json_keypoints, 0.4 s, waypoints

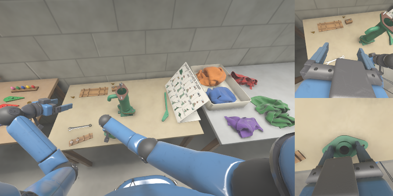R 497 190 23, 17 0 -99, 1 -100 0, 71. L 561 424 308, 70 -32 -64, -42 -91 0, 94. Base. Camera 106 -8 856, 63 -7 -78, -11 -99 0
{"right": {"points": [476.7, 190.6, 141.6, 496.4, 235.6, 23.2, 497.5, 145.1, 23.6]}, "left": {"points": [477.4, 463.3, 385.1, 537.1, 372.6, 308.6, 585.0, 476.0, 308.2]}, "base": [0.0, 0.0, 0.000]}

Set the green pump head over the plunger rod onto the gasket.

{"right": {"points": [476.7, 190.0, 142.1, 496.8, 215.9, 23.9, 497.5, 165.4, 23.8]}, "left": {"points": [477.3, 462.1, 385.9, 537.2, 371.9, 309.0, 584.6, 475.5, 308.8]}, "base": [-0.1, -0.2, 0.000]}
